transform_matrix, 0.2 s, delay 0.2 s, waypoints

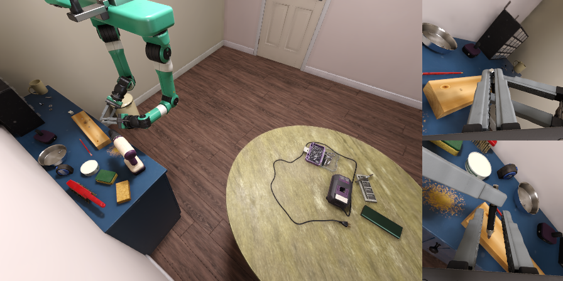R 330 -8 217, 81 -3 -58, 37 -75 56, 26. L 342 18 237, 46 -88 -9, -58 -37 73, 5. Base. Camera 612 966 1017, -50 -37 -78, -58 81 -2
right matrix: 0.453 0.368 0.812 0.330 0.665 -0.746 -0.033 -0.008 0.594 0.555 -0.582 0.217; gripper: 0.026
left matrix: 0.675 -0.578 0.459 0.342 0.283 -0.372 -0.884 0.018 0.682 0.726 -0.087 0.237; gripper: 0.005
base: 0.000 0.000 0.000

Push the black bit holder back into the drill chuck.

right matrix: 0.453 0.367 0.812 0.330 0.665 -0.746 -0.033 -0.008 0.594 0.555 -0.582 0.217; gripper: 0.000
left matrix: 0.675 -0.578 0.459 0.342 0.284 -0.371 -0.884 0.018 0.681 0.727 -0.087 0.237; gripper: 0.000
